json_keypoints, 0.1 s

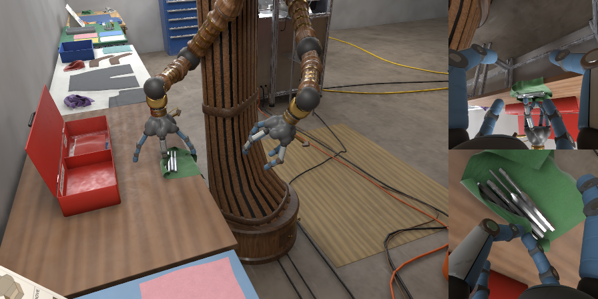R -112 -615 907, 0 0 -100, 64 -76 0, 0, tips 0 -10 175, 116 0 177, 0 8 174, -116 0 177. L 241 -474 932, -56 -12 -82, 71 -57 -40, 119, tips 0 70 179, 70 0 179, 0 -69 179, -69 0 179. Base. Camera 654 -1505 1599, -42 75 -51, 88 47 -3
{"right": {"points": [-111.6, -614.8, 1026.8, -118.2, -607.2, 906.8, -105.3, -622.5, 906.8], "thumb": [0.0, -10.2, 174.8], "index": [115.6, 0.2, 177.2], "middle": [-0.2, 8.4, 173.8], "ring": [-116.1, -0.1, 176.9]}, "left": {"points": [307.8, -459.8, 1030.7, 290.6, -514.1, 904.2, 191.2, -433.9, 960.0], "thumb": [0.0, 69.6, 178.7], "index": [69.6, 0.1, 178.5], "middle": [0.0, -69.3, 178.6], "ring": [-69.2, 0.0, 178.6]}, "base": [0.0, 0.0, 0.000]}

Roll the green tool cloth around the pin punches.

{"right": {"points": [-106.8, -610.4, 1028.1, -113.6, -602.7, 908.1, -100.6, -617.9, 908.0], "thumb": [0.0, 1.6, 166.9], "index": [115.8, 0.2, 176.6], "middle": [-0.2, -9.5, 160.9], "ring": [-116.0, -0.1, 177.1]}, "left": {"points": [307.9, -459.7, 1030.7, 290.8, -514.1, 904.2, 191.3, -433.8, 960.0], "thumb": [0.0, 69.2, 178.8], "index": [69.2, 0.1, 178.6], "middle": [0.0, -69.8, 178.6], "ring": [-68.9, 0.0, 178.6]}, "base": [0.1, -0.1, 0.000]}
